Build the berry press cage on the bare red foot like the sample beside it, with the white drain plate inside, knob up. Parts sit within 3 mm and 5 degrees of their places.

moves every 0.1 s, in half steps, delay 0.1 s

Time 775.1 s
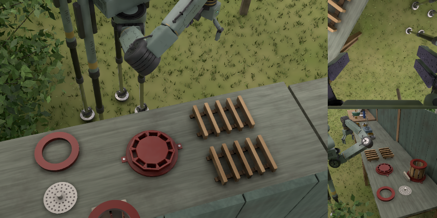C555 R547750518500600499420501560120e490726459

hold
B496502500
B485505500
B469510500
B456515500
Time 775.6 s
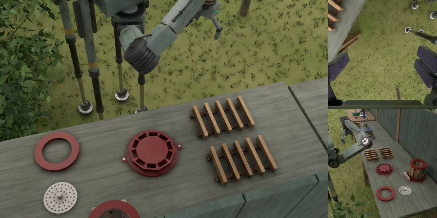C555 R546751521500600499420500560120e489726461

B447519501
B444520501
B447518500
B455515500
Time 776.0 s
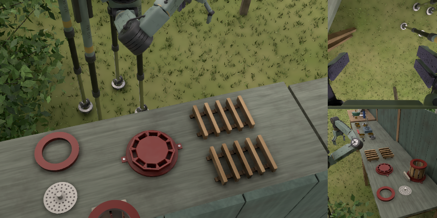C555 R539750544500600499420501559120e483726482

B466512500
B482507500
hold
hold
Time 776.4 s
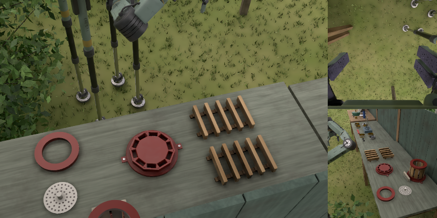C555 R536750557500600499420501559120e479726497

hold
hold
hold
hold
R498504494
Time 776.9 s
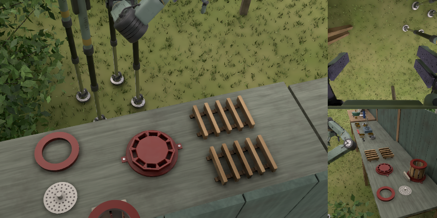C555 R536750556500600499420501559120e479726497

R496506484
R490510458496498500500e468512488
R481514430494496502500e438506489
R473516404494494502500e406500493
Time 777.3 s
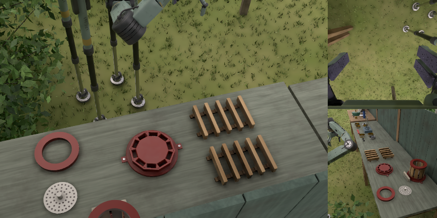C555 R535752552500600498419501559120e476728495

R467518388492494502500e398506495
R461520378490492502500e394506503
R459520380490492502500e396498513
R457520378490494502500e400496519
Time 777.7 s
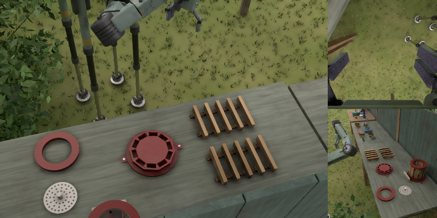C555 R527756526499600492416503554120e450729495

R455522382490494502460e414500521
R453524379490494504460e420506521
R453524383490492504460e430502525
R449524385488492502460e438514519
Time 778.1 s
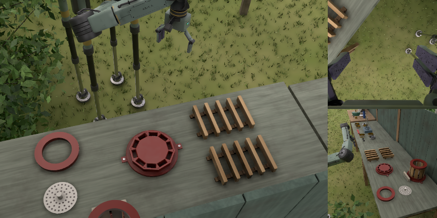C555 R519760504497599487414504551114e436730498

R445524383488494502460e444522515
R445524385490494502460e448506523
R445524389490494504460e456502522
R441522393488492504500e462516514
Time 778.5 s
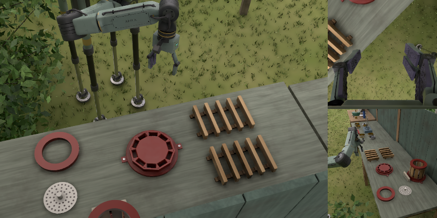C555 R506766477496598480411505545074e422732503

R439524391488492504500e466528508
R439524393490494504500e472528506
R435526391490494504500e474528506
R435524395490494502500e476526506
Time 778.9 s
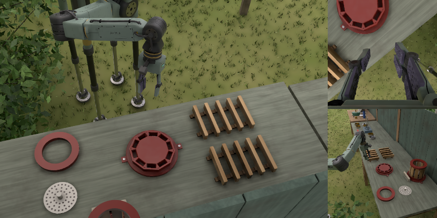C555 R494771458494597474409505541048e417737505

R431524395488494504500e478524506
R427526395488494504500e482522504
R427526399490492504500e484526502
R425524401490492504500e488524500
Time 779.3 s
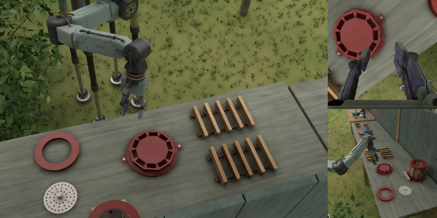C555 R478777433493594467407505536048e412743506

R423526399488494504500e492524498
R421524401488494504500e496530494
R419526405490494506500e502536490
R415526403490494506500e508532486
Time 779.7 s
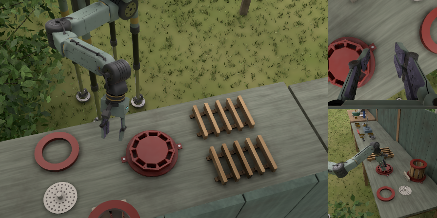C555 R461782413492592461405504531048e411750504

R417526407490494504500e510524488
R413524405488494504500e512522488
R411526407488494506500e520520484
R409526409488494506500e528518478
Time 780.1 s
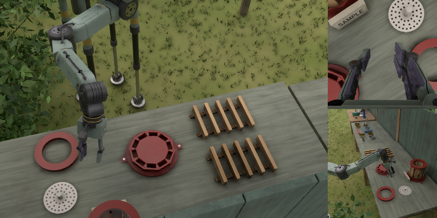C555 R442787394491589456404503526048e414754501

R411528415490494506500e538518476
R419528423490494504500
R435528439492496504500
R462526460494498504500
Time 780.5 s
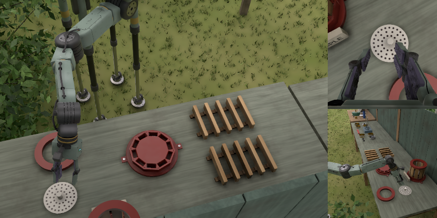C555 R424793377490586451402501522048e424758495

R484520478
R498510490
hold
R502500500498500500500
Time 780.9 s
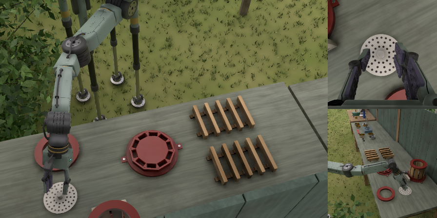C555 R420797374489585449402500521048e426759494

R500500500
hold
R502502498
R504510498
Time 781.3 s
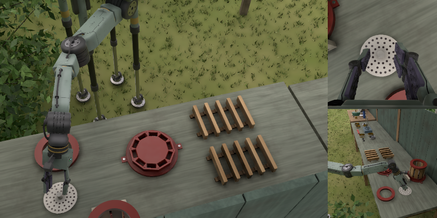C555 R420797373489585449402500521048e426759494

R502522498500500500484
R502534498
R500540498
R502532498
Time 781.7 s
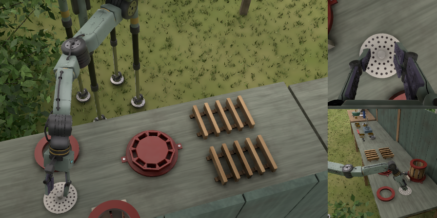C555 R420801373489585449402500521044e426761494

R500524500
hold
hold
hold
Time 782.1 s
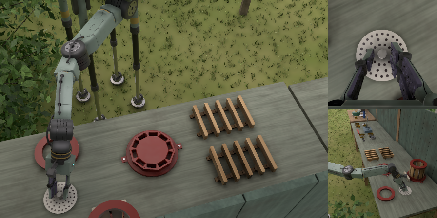C555 R420806373489585449402500521032e425764494

R500500500500500500468
hold
hold
hold
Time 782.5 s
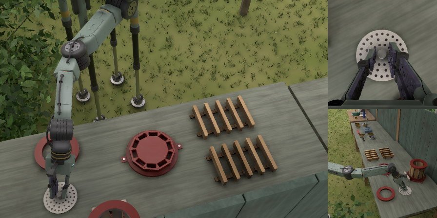C555 R420806373489585449402500521021e425764494

hold
hold
hold
hold
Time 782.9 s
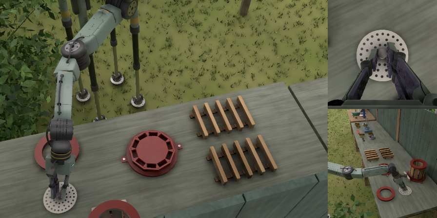C555 R420806373489585449402500521017e425764494

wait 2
R502480500
R504460502
R518438510500498500500
R534430520500496500500e482462512
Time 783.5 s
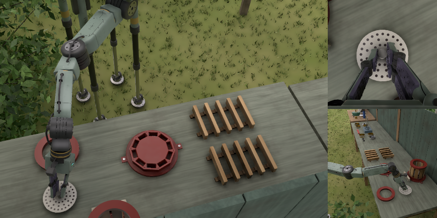C555 R421802373489585449402500521016e425762494

R558426535500494500500e468460518
R583430549500492500500e462466524
R601450559502492500500e466478524
R607466561502490498500e476482516
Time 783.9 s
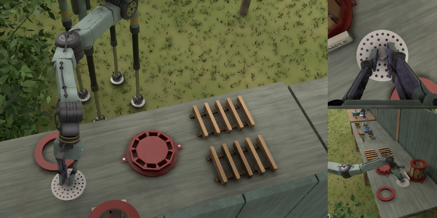C555 R435786381491584447401499517016e417754499

R611484565502490498500e480490514
R611496567502490498500e486494510
R611506565502490500500e494500504
R611514565502490500500e502502498
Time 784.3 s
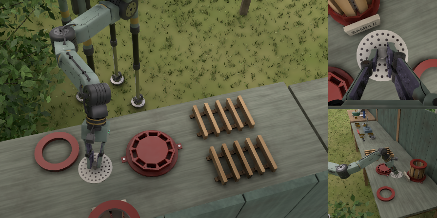C555 R454783393494585447401500511016e414753502

R611520563500490498500e508502494
R613524565500490498500e512504492
R609524563502490500500e518506488
R607526561502490500500e528506482
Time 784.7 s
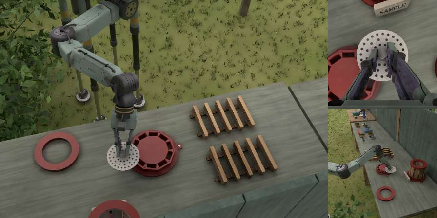C555 R480787408498585447400500503016e416753500

R595526553502492500500e526508484
R572522541500494498500e524504486
R546516528500496498500e514504492
R524512514
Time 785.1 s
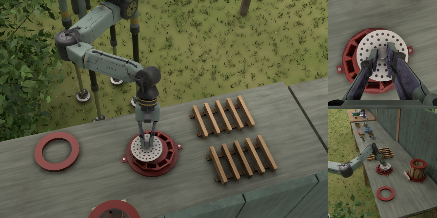C555 R498792418501585447400500498016e421754497

R510508506
R502504502500498500500
R498500500
hold
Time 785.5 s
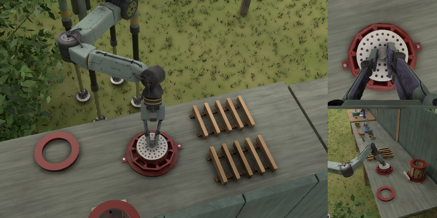C555 R500794419502585447400500497016e421755497

hold
R500504498
R502508498
R502512498502500500500
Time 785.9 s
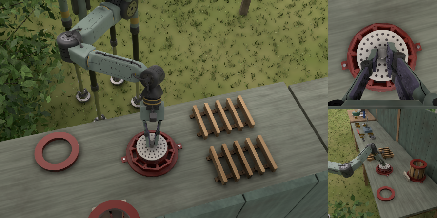C555 R500794419502585447400500497016e421755497

R500514500
R500514500
R500514500
R500512500
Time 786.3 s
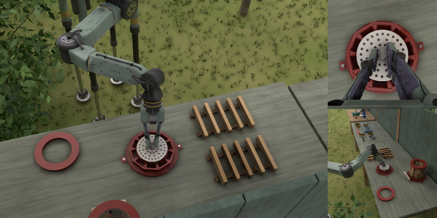C555 R500797419502585448400500497016e422756497

R500508500
R500504500
hold
hold
R500500500500500500517
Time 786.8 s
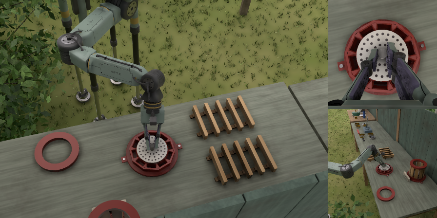C555 R500799419502585448400500497016e421757497

hold
hold
hold
hold
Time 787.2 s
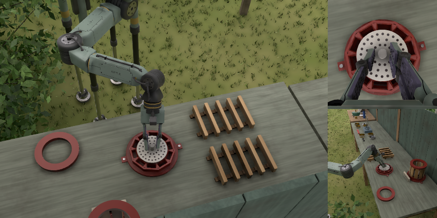C555 R500799419502585448400500497033e421757497

hold
R500496502500502500500
R502476504500504498500
R506454506500510492500
R516448516500526482500
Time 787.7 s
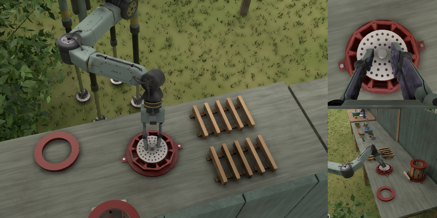C555 R500797419501585448400501498034e422757497

R526456528502542472500e512486496
R538468540504558460500e516498492
R545478548503572452500e518508490
R549490551505578448500e520520488
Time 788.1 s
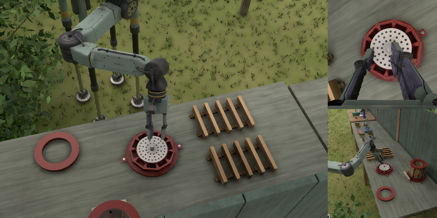C555 R506787426504585448408524532034e425755495

R549498551505578448500e526522486
R551502551505580446500
R551506551507582446496
R551510551507580446500
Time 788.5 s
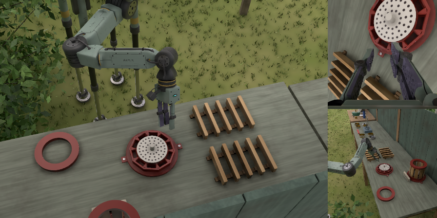C555 R515786435506585448446547570034e428759493

R549514551507580446500e534540486
R549514553509580446500e532526488
R549516551511578448500e530508490
R551518553511580446500e530492492
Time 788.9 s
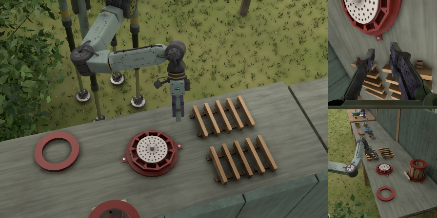C555 R527789448510585448521549585030e437767490

R549518551511580446500e530500490
R547518550511578448500e532498492
R547520550513578448500e534504492
R540520544512566456500e530498494
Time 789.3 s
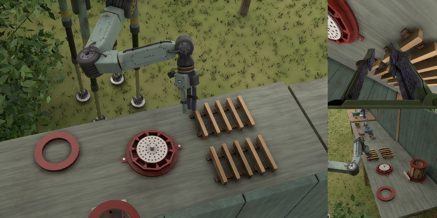C555 R537793458513585448578524558030e443766488

R532520536510552464500e520494496
R522516522508536476500
R510510512504518488500
R504508504
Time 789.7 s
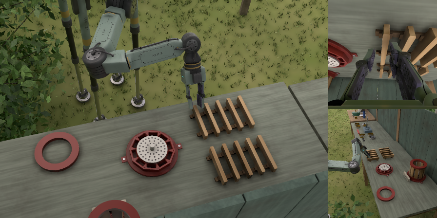C555 R543796465514585449595502530030e447766487

hold
R500500500
hold
R500502500
R500512500
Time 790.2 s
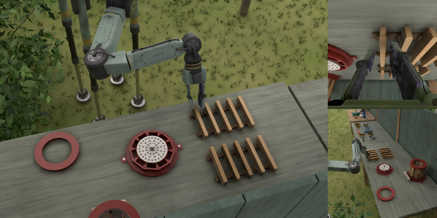C555 R543797465514585449596500528030e447767487

R502524500502502498500
R502536500
R500540500500500500500
R498534500e494514502
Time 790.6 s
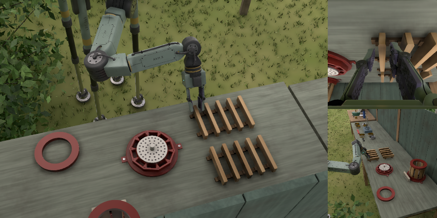C555 R544804465515585449596500527030e447771487

R500522500500500500470e498508502
R500510500e498504500
Re502500500
R500500500
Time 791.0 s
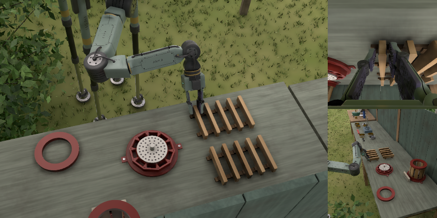C555 R543807465515585449596500527019e446773487

hold
hold
hold
hold
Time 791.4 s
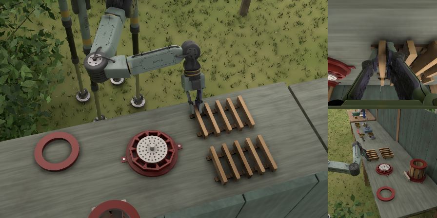C555 R544807465515585449596500527013e446772487

hold
R500484500
R498470498500502498500
R490458486504508490500
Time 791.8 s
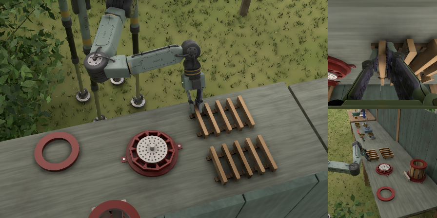C555 R543805465515585449596500527013e446772487

R480454472508516478500e464502508
R463450450516528460500e440524517
R451448433523540448500e430548523
R441448417533548438500e436562527
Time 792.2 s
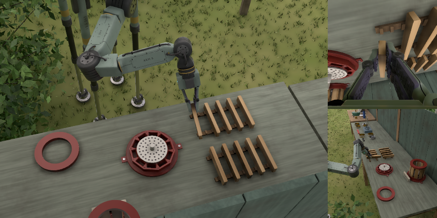C555 R538795458525585453597478511013e440772489

R437446413539552436500e448554527
R435446411545552438500e464546522
R433448409551552439500e480536516
R435452409555548443500e494522508
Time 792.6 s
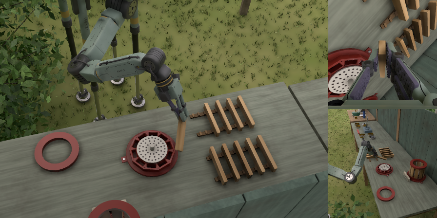C555 R525784440548581466574442466013e429784494

R435458411557546447500e502506500
R437460413561544451500
R437464413568544453500
R437474413570540457500
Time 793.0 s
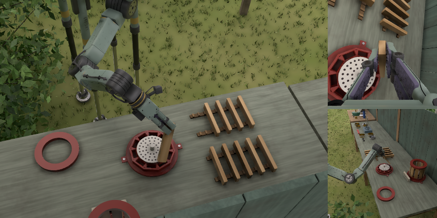C555 R510774419571569483528451417013e431784493

R437482413572536461500
R445492427564528469500
R457498440554522477500
R474502460534514488500
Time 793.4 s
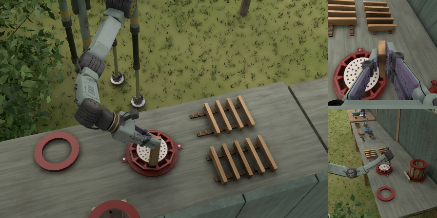C555 R498771403584555497501492400013e440772489

R488502478518508496500
R496502492506504500500
R498502498
hold
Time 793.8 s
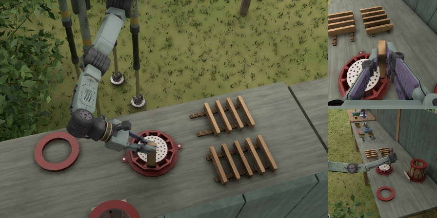C555 R496772401585553498497501400013e443767488

R500500500
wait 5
R502504500
R504512500
R502520500
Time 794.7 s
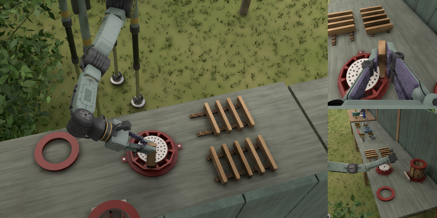C555 R497772401585553498497500400013e443768488

R500524500
R500524500
R500524500
R500518500
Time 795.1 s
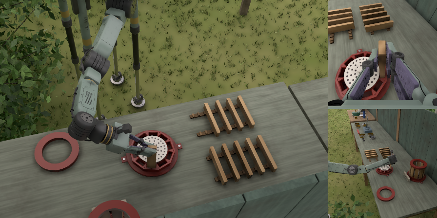C555 R497777400585553498497501400013e443771488

R500512500
R500506500500498500500
hold
hold
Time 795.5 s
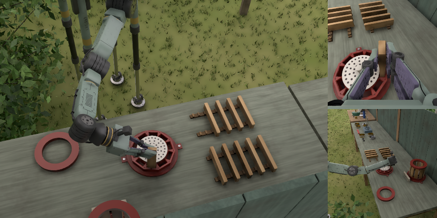C555 R497779401585552499498500400013e443772488

R500502500500500500517
R500500500
R500498498
R500492500
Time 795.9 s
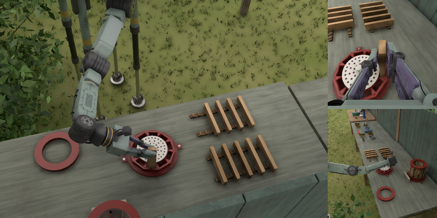C555 R497779400585552499498500400022e443772488

R500476500
R500456500
R504442504498500502500
R510440510492498504500
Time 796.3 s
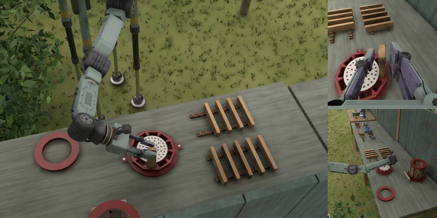C555 R497773400585552499498500400030e444767488

R522454524478492510500e470508508
R534474542462488514500
R551496561450480523500
R563506573440474529500
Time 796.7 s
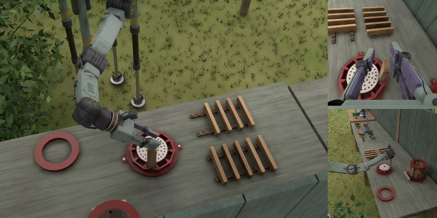C555 R502765407581559493505481402030e436773490

R571520581434468535500
R575530585432464537500e478542514
R579540589434460543500e484522510
R579544591438458547500
